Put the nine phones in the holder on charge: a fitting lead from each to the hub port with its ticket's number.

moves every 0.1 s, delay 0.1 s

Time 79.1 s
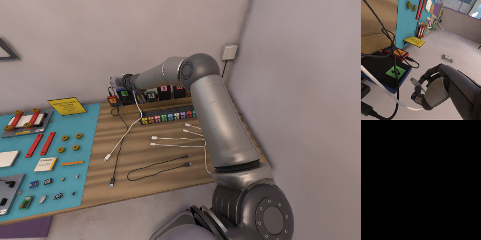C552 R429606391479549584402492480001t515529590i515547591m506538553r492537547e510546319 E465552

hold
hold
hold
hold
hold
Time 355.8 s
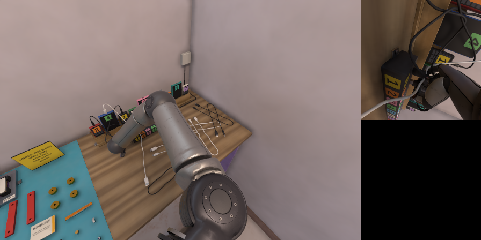C546 R446643375562551559438486577000t514531591i518547592m506538552r492536546e485567329 E437546

Rt502514492i500488493
Rt503516490i501486491
Rt504518489i502484489
Rt505519487i503482487
Rt506521485i504481485
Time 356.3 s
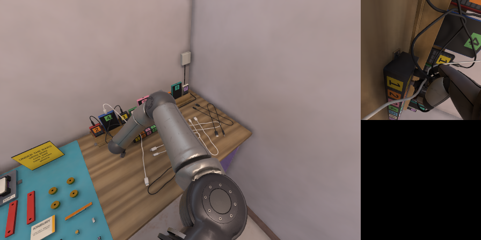C546 R446643375561552559438485577000t512531591i516547592m506538552r492536546e485567329 E437546

Rt507524482i506478482
R501501499t507525480i506477480
R501502499500500501500t507526480
R501503498
R501504498501500502500
R501505498501500502500
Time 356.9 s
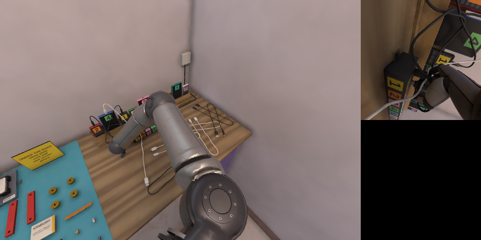C546 R446644375561553559439484577000t512532591i515547592m506538552r492536546e485567329 E437546

R502506498500500503500
hold
R501504498i507476479
hold
hold
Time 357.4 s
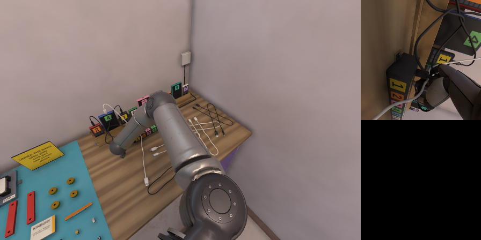C546 R446644375559554559439482577000t510533591i515548593m506538552r492536546e485568329 E437546

R500503498t509525480i506475478
R500504498
R500505498499499500500
R500506497499499501500
hold
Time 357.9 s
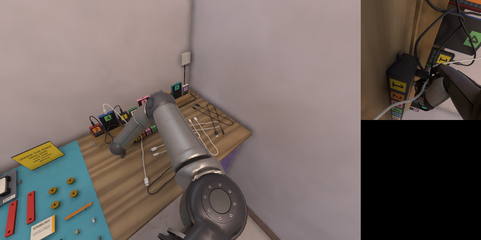C546 R446645375559555560439482577000t509533590i516548593m506538552r492536546e485568329 E437546

R500505498499500500500
hold
hold
R500505498498500500500t510526479i507473475
R500506497t510526478i507473474
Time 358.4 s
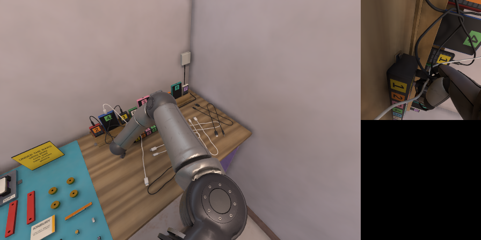C546 R445645375558556559439481577000t509533590i515548594m506538552r492536546e485568330 E437546

R500507497498500501500t510527477
R499508498498499501500
hold
hold
hold
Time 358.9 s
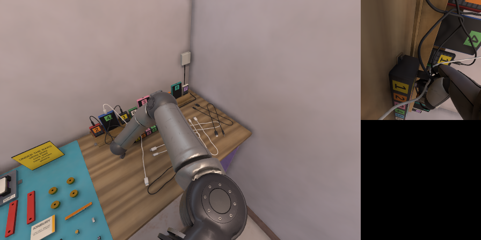C546 R445646375557558559439481577000t507535590i515549594m506538552r492536547e485568330 E437546

hold
hold
Ri507471473
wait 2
R500502499t512524480i507472474
R500500499t511521484i506475479
R500499499t510518488i505478484
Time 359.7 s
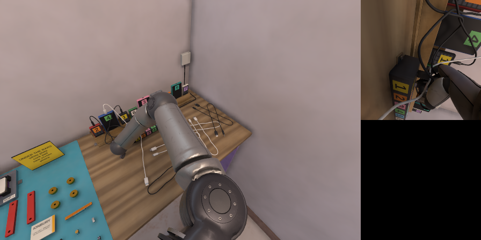C546 R445646375557558559439481577000t508535590i515549594m506538552r492537547e486568330 E437546

R500498499t509515490i504480486
Rt507507496i502489492m500499502r500499502
Rt504491502i499507498m500498506r500498505
Rt502477502i498521499m500500507r500499506
Rt501475502i497523500m500500508r500500506
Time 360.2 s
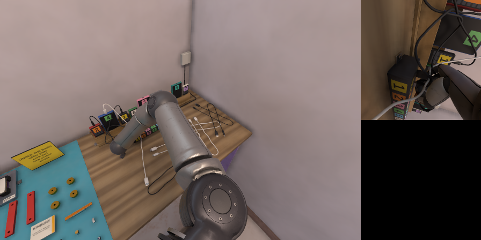C546 R446645374557558558439482577002t512529592i515551592m506536556r492535550e486567329 E437546

Ri498520499r500499505
Rt501493499i499512498
Ri500507498m499500502
R500499499t500500499
R499497498i500498500
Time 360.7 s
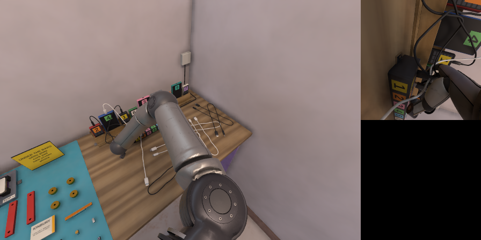C546 R446645374557558558439482577036t513508592i512577591m505537563r492534556e486567329 E437546

R497494496i500496501e502501501
R493491494i500494501
R491489492i500496501m501500499
R491483492498500498500
R493478494495500496500
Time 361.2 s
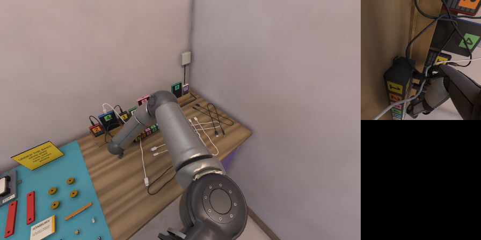C546 R443642372557558558439482577034t513508592i512571592m505537563r492534556e486566329 E437546

R496473496494500495500i500499500
R498472497494500495500
R499479497496500497500
hold
hold
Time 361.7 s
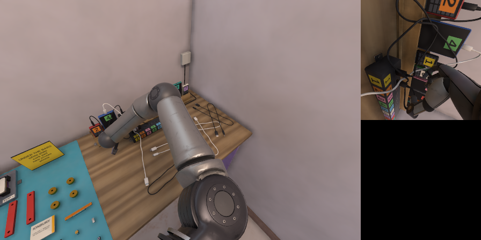C546 R442632371560559554438492578033t513508592i512570592m506537562r492534556e489560329 E437546

hold
hold
R506495495495499500500t501508499i501492499
R511492491489496501500t501512499i501488500
R514492493478489504500i501490500
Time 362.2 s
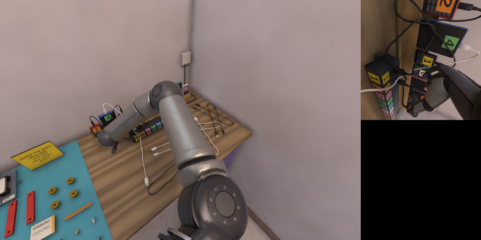C546 R443631370560562551437497578023t513514591i513564592m506537562r492534556e493558330 E437546

R513495497469482507500t501502499e568500512
R511498502467473510500t500499499i500497499
R509501504472466513500t500499500
R508503503486460513500t500501500
R508505500500457512500t500504500
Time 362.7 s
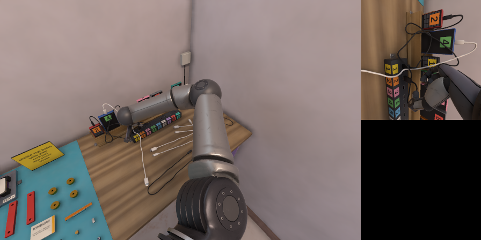C546 R447632370530587539410512543017t514518591i514557591m506537562r492534556e524563333 E437546

R508506496513456509500t500502500i500498500r500500499
R509507493521457508500t500503500i500500501r499500500
R510508491526458506500i500498500r500500499
R511508490528460506500t500501500i500501500r500500501
R511508490527462506500r501500500
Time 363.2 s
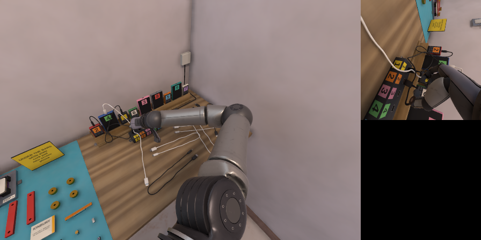C546 R449635368485572568402498480012t514522591i514556592m506537562r492534555e547581325 E437546

R511509491524465506500i500501500
R507509494519471507500
R502510498514477507500r499500500
R495511504508484506500
R490512510504491503500
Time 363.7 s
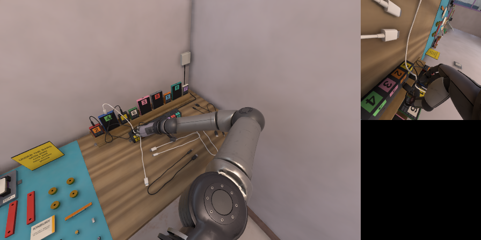C546 R451638367449549571419500442013t514522591i514557592m506537562r491534555e549577324 E437546

R490508509
hold
R498500501500500500500
R500499499
hold
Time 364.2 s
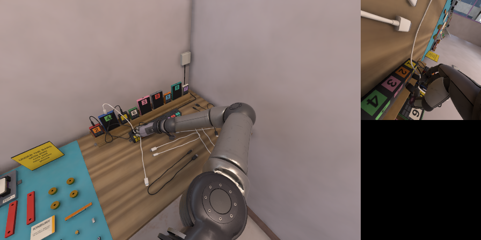C546 R449640370446547570421500439013t514522591i514557592m506537562r491534555e545576327 E437546

R499500500
R497500503499499501500
R494501506497498501500
R493502509496497502500
R492503510495497501500
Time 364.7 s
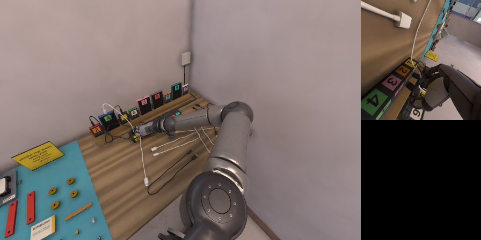C546 R448641371445548568422498438013t514522591i514557592m506537562r491534555e543576327 E437546

R492503509
R492502508
R494501506
R496500504
R497500502
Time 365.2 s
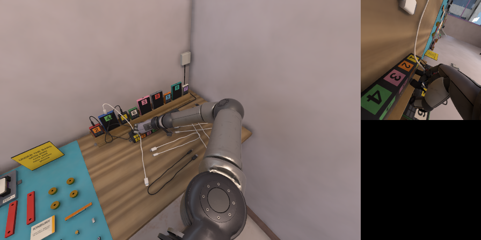C546 R445642375443550565423495436013t514522591i514557592m506537562r491534555e537575330 E437546

R498500500500500500500
hold
hold
Rt501505500i501495500
hold
Ri501495500
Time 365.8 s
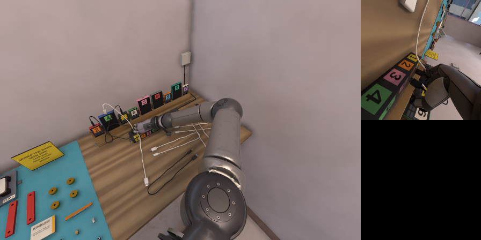C546 R444642375442550565423495436008t514525591i515554592m506537562r491534555e536575331 E437546

Ri500495500
Ri500495500
Rt500499499i500498499
Rt500505497i501494497m500500498r500500498
Rt501510496i502491495m500500497
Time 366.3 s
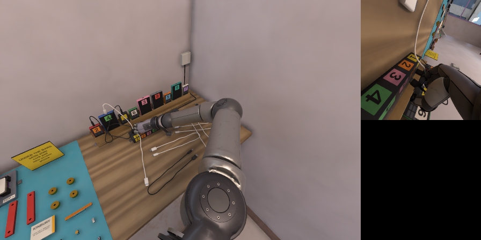C546 R444642375442550565423495436005t515525590i515550592m506537562r491534555e536575330 E437546

Rt501510496i502490495r501500497
R499499499t501508497i502491496m500500497
R499500498t500505497i501494497r500500498
Rt500505498m500500497r500500498
Ri500494497r500500498
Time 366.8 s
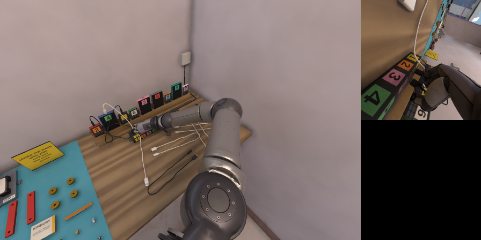C546 R444642375442550565423495436005t515526590i515550592m506537557r492534551e536575331 E437546

Rm500500497r500500498
Rr500500498
Rm500500498r500501498
R499500499501500500500t501508497i502492496m500501499
R499500498504500499500t502513494i503488493
R499501497506501498500t502517491i503483490r500501499
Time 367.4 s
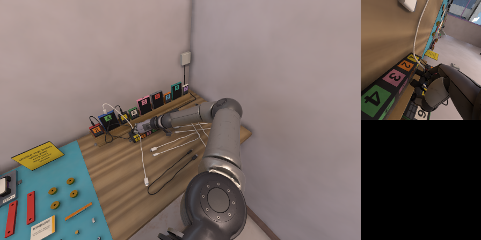C546 R444642375442549565423495436005t514526591i515550592m506537554r492535548e536575331 E437546

R499502497507501497500t503520489i504481488m500500499
R500504497506501497500t503522487i505480486
R500506498504500498500t504524485i505478483r500501499
R500507499t504525484
R500507500
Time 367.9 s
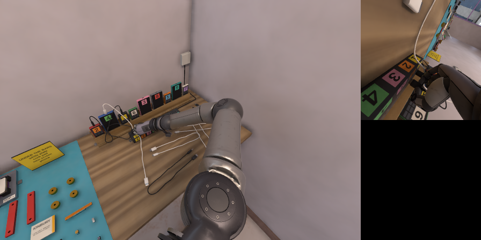C546 R443642375444545570423503437005t514526591i515549592m506537553r492536547e536575331 E437546

R501507501
hold
hold
R501506502498501501500t506525483i506475480
R501506503496500503500t506526482i506475479
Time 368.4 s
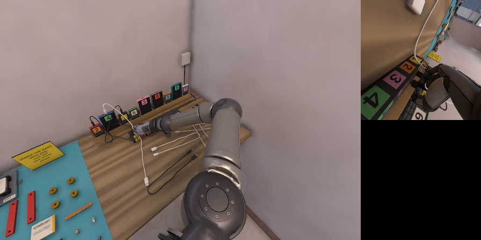C546 R443643375444545570423503436004t512527591i515550593m506537553r492536547e535575331 E437546

R501507503494500503500t507527481i507474478
R501507504495500503500
R501508503496501502500
R501508502497501501500
hold
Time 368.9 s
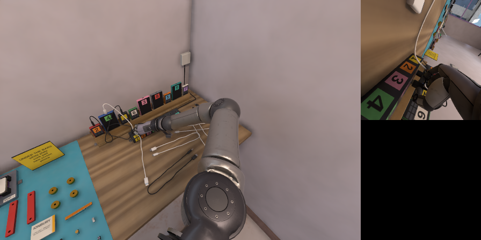C546 R443643375441546567423494436003t511528590i515550593m506537553r492536547e534575332 E437546

hold
hold
R501510502499500499500t508528479i508472475
R501511502498500499500i508472474
R501512502497500500500
R501512501
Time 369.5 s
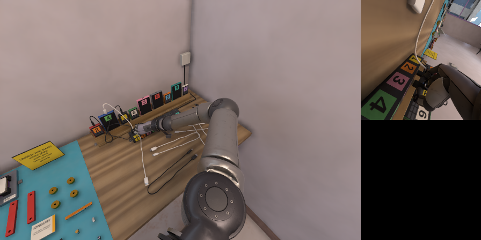C546 R443644376441546566423492436003t509529590i515551593m506537553r492536547e532575332 E437546

R500510501498500499500
R500508501
hold
hold
hold
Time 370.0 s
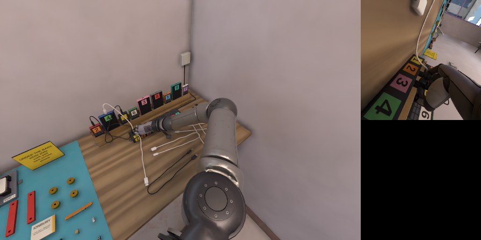C546 R443645376440547564424490436002t509530590i515551593m506537553r492536547e532575333 E437546

R500504500t509524484i507473478
R500501499500501499500t508520487i506476482m500501499
R500499499t508517491i505479486
Rt507516491i504480487
R500499500t506511494i503486491m500499502r500499502
R500499500t505501499i501497496m500499505r500499504
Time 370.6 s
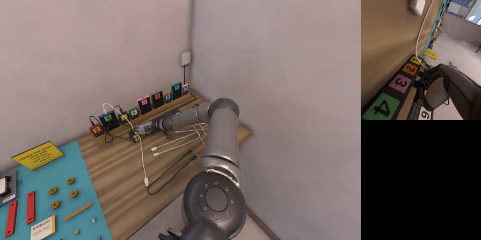C546 R444645375441548565423490437003t510529590i515551593m506538552r492536547e534575331 E437546

Rt504494501i499505498m500499508r500498507
Rt504493502i499506499m499501506r500498507
Rt502493501i499506499m499500505r500499504
Rt500498500i499505500r500500502
Ri499504500m500499502
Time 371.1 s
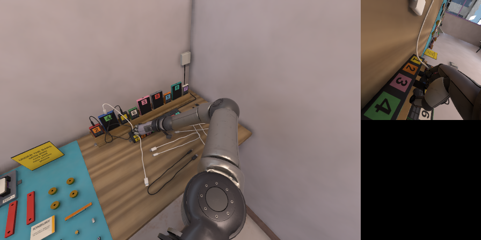C546 R444645375441548565423490437013t515521591i515556591m505537561r492534555e534575331 E437546

R499499498
R502497494
R507495490
R513492483
R518489477499500500500i500498500
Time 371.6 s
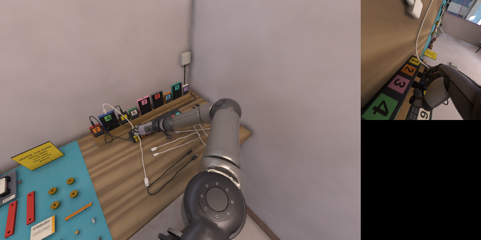C546 R445644373441548565423490437013t514522591i514559591m505537562r492534555e536575330 E437546

R520486474496502501500
R519485475491505503500
R516486478480511508500
R513488481468517513500
R510490484459522516500
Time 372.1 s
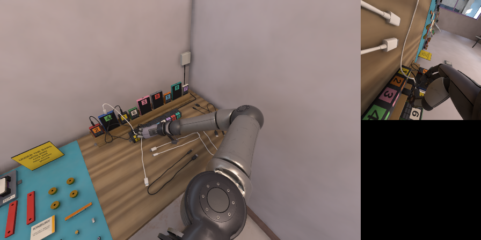C546 R454638363444555562419477447013t514522591i514557591m505537562r492534555e553577321 E437546

R509492487455523517500
R508493489453523517500
R507494490453522517500
R507495491453521516500
R507496491452520515500
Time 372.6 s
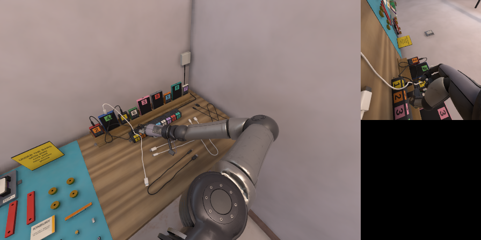C546 R458636357444575535422438507013t514522591i514557591m505537562r492534555e560581315 E437546

R509497492452520514500
R509497492451519512500
R511498492451518508500
R513498493453516503500
R514499495463512497500
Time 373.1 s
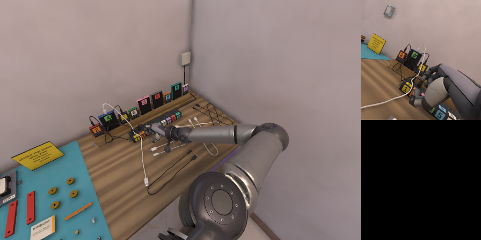C546 R462635352434575495444456571013t514522591i514557591m505537562r492534555e564578311 E437546

R512500497475508492500
R511503499486505489500
R509507499494503486500
R508514501499503485500
R507522501502502485500
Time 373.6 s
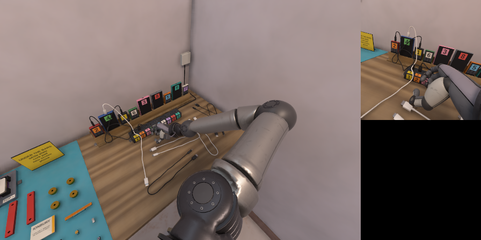C546 R468636351443579479450487586013t514522591i514557591m505537562r492534555e557558317 E437546

R506529501502502489500
R505531501502501494500
R502522500
hold
hold
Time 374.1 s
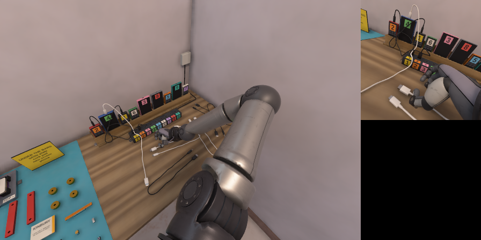C546 R471647352453586481450491586013t514522591i514557591m505537562r492534555e551558322 E437546

R500500499
hold
hold
R493506495
R488513491
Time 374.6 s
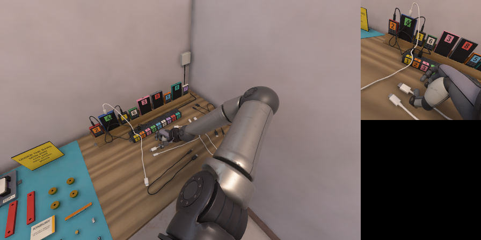C546 R471648352453586482450491586013t514522591i514557591m505537562r492534555e551558322 E437546

R485518489
R488518492
R492515495
R496512497
R498508498
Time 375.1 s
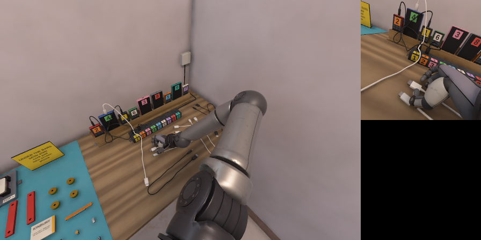C546 R466655349453586482450491586012t515522591i514557591m505537562r492534555e547565325 E437546

R500506499
hold
Rt498503500i500495500
hold
Rt497503500i500495500
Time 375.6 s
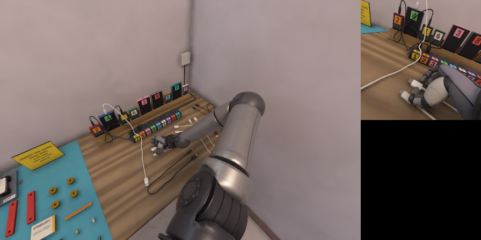C546 R466656349453586481450492586009t517524590i515554592m505536562r492534555e546565326 E437546

Ri500495500
Rt497503500i500495500
Rt497500500i500495500
Rt497498500i500497500
Rt498503499i501496498m500500499
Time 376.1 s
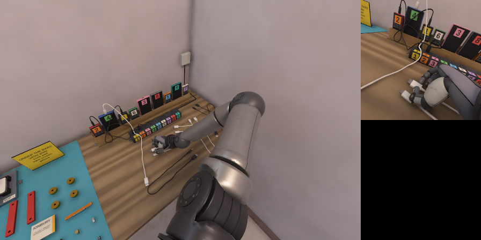C546 R466656349453586481450492586005t517525590i515549592m505536562r492534555e546565326 E437546

Rt498508497i501493495m500500497r500500498
Rt499512495i502490493
R498501499m500500497r500500497
R498497499t498512495i502489493m500500497
R498490499r500500498
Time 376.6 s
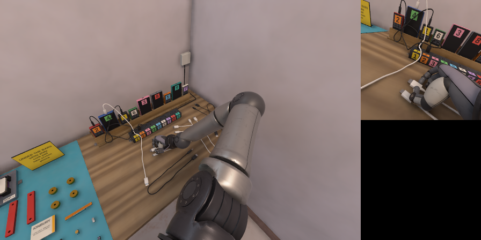C546 R466656349453586481450492586005t517525590i515549592m505537559r492534553e546565326 E437546

R499482499t499512495m500500497r500500498
R499481499t500509496i502492496r500500498
R499487498t500506497i501495497m500500498r500500498
R499494499m500500498r500500498
Rr500501498
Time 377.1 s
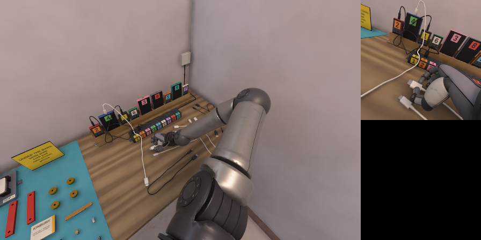C546 R466650349453586482450491586005t516525591i515549592m505537555r492534549e548561324 E437546

Rm500501498
hold
Rr500501499
hold
R499500500
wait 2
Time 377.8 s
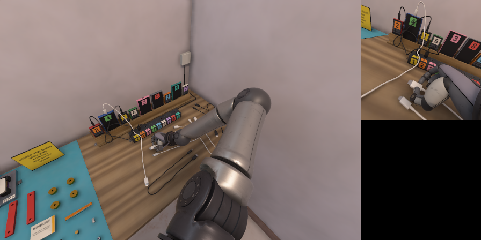C546 R466650349453586482450491586006t516525591i515550592m505538553r492536547e548561324 E437546

hold
R499506507500502496500
R499513514499503492500
R499516516498501491500
R500514513496499493500t501505498i501496498
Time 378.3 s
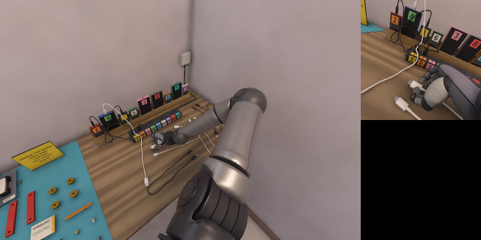C546 R466654353459589481452496588006t516525591i515550592m505538553r492536547e545562326 E437546

R500508507t500502499i500499499
R500503503498499498500t500499500i500501500
R500500500t500498500i500502500
Rt499496500i499504500
Rt499495500i499507500m500500501r500500501
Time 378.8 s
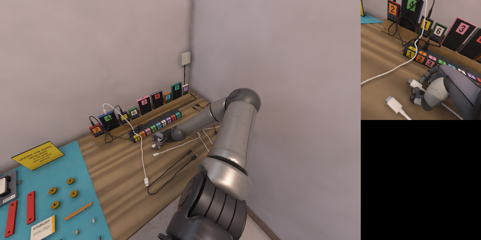C546 R467656355462590478450500587009t516523590i515552592m505538553r492536547e543563327 E437546

Rt499498500i499505500m500499505r500499504
Rm500498506r500498505
R499498499m500499506r500498505
R499493499t500501500m500500505r500499504
R500488500r500500503
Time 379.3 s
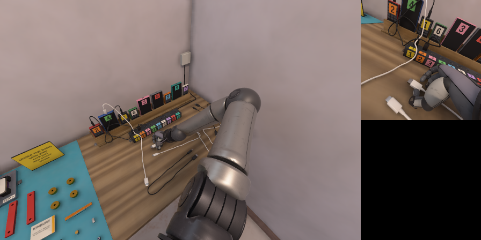C546 R466655355462590478450500587013t515521590i514557592m505536560r492533553e543563327 E437546

R505484503502500503500
R510484506503500506500
R513484508503500508500
R514486508503500508500
R510491505
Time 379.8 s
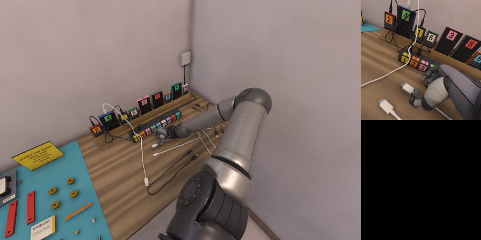C546 R470649357455587481451493587012t515522590i514557592m505536562r492534555e551562322 E437546

hold
hold
hold
hold
R491505494500501500500
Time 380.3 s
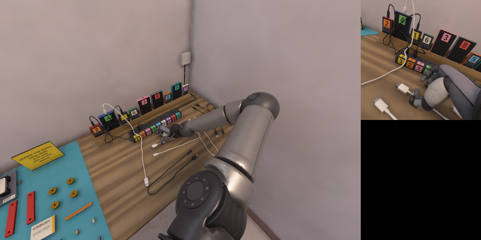C546 R472648358453586482451491587012t515522590i514557592m505536562r492534555e553562321 E437546

R485512489500502500500
R482517487500502500500
R486518490500502500500
R491515494
R496512497
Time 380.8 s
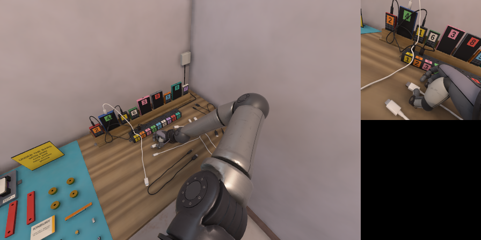C546 R467654354453586483453492588012t515522590i514557592m505536562r492534555e549565324 E437546

R498508499
R500505499
hold
Rt499500500
hold
Rt499503501i501496500
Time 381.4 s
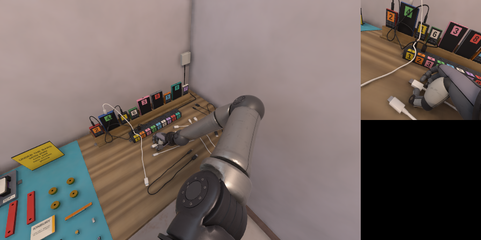C546 R466656354452586483453491588012t515522590i514557592m505536562r492534555e547568325 E437546

Rt499504501i501495500
Ri501495500
R499501500t499503500i500495500
Ri500495500
Rt499498500i500499500
Rt499504497i501494496m500500499r500500499
